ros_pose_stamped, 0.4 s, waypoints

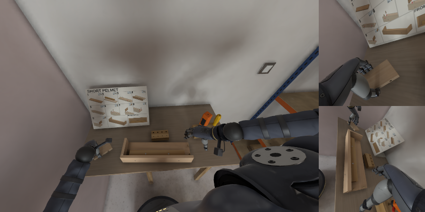R 309 -331 1013, 0 0 -100, 87 50 0, 96, tips 15 -13 123, 21 105 124, 4 106 125, -13 107 122, -27 100 104. L 532 188 912, 1 0 -100, -97 -25 -1, 56, tips 15 -12 124, 21 -83 126, 4 -83 125, -13 -84 122, -27 -79 109. Base. Camera 124 -33 1604, 63 -28 -72, -41 -91 0
right_pose: {position: {x: 0.3091, y: -0.3314, z: 1.0128}, orientation: {x: 0.500, y: 0.866, z: 0.001, w: 0.002}}
right_gripper: {position: 0.0960}
right_thumb: {thumb_x: 0.0155, thumb_y: -0.0127, thumb_z: 0.1229}
right_index: {index_x: 0.0209, index_y: 0.1055, index_z: 0.1243}
right_middle: {middle_x: 0.0039, middle_y: 0.1058, middle_z: 0.1254}
right_ring: {ring_x: -0.0126, ring_y: 0.1065, ring_z: 0.1217}
right_little: {little_x: -0.0275, little_y: 0.1004, little_z: 0.1043}
left_pose: {position: {x: 0.5322, y: 0.1877, z: 0.9119}, orientation: {x: -0.792, y: 0.611, z: -0.003, w: 0.004}}
left_gripper: {position: 0.0564}
left_thumb: {thumb_x: 0.0148, thumb_y: -0.0118, thumb_z: 0.1243}
left_index: {index_x: 0.0212, index_y: -0.0831, index_z: 0.1255}
left_middle: {middle_x: 0.0039, middle_y: -0.0835, middle_z: 0.1253}
left_ring: {ring_x: -0.0127, ring_y: -0.0836, ring_z: 0.1218}
left_little: {little_x: -0.0272, little_y: -0.0792, little_z: 0.1092}
base: {forward: 0.0000, left: 0.0000, turn_left: 0.000}

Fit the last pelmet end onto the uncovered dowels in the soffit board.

right_pose: {position: {x: 0.3126, y: -0.3257, z: 1.0141}, orientation: {x: 0.502, y: 0.865, z: -0.001, w: -0.003}}
right_gripper: {position: 0.0702}
right_thumb: {thumb_x: 0.0150, thumb_y: 0.0035, thumb_z: 0.1248}
right_index: {index_x: 0.0208, index_y: 0.0853, index_z: 0.1256}
right_middle: {middle_x: 0.0040, middle_y: 0.0864, middle_z: 0.1255}
right_ring: {ring_x: -0.0125, ring_y: 0.0866, ring_z: 0.1218}
right_little: {little_x: -0.0276, little_y: 0.0807, little_z: 0.1089}
left_pose: {position: {x: 0.5251, y: 0.1749, z: 0.9577}, orientation: {x: -0.780, y: 0.616, z: -0.059, w: 0.097}}
left_gripper: {position: 0.0416}
left_thumb: {thumb_x: 0.0150, thumb_y: -0.0357, thumb_z: 0.1204}
left_index: {index_x: 0.0210, index_y: -0.0701, index_z: 0.1245}
left_middle: {middle_x: 0.0047, middle_y: -0.0773, middle_z: 0.1242}
left_ring: {ring_x: -0.0124, ring_y: -0.0805, ring_z: 0.1216}
left_little: {little_x: -0.0271, little_y: -0.0790, little_z: 0.1092}
